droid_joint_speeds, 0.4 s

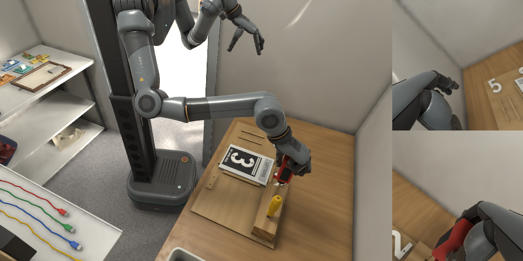R joints 9 37 3 91 27 -67 20, 589 -482 270, 0 3 -100, 95 -30 -1, 36, tips 16 20 123, 26 72 125, 6 72 125, -14 43 56. L joints 21 -3 -48 123 -18 -115 45, 437 -28 424, 0 0 -100, -100 0 0, 96, tips 17 13 122, 29 -106 123, 6 -107 125, -18 -107 121. Torso joints 865. Base. Camera 350 -965 875, -8 70 -71, 99 12 1

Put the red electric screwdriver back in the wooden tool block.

[-0.01, -0.03, -0.03, -0.07, -0.03, 0.09, -0.01, 0.78, 0.000, 0.000, 0.000, 0.000, 0.000, 0.000, 0.000, 0.000, 0.000, 0.000, 0.000, 0.000, 0.00, 0.00, 0.00, 0.00, 0.00, 0.00, 0.00, 0.00, 0.000, 0.000, 0.000, 0.000, 0.000, 0.000, 0.000, 0.000, 0.000, 0.000, 0.000, 0.000, 0.000, 0.000, 0.000, 0.000]
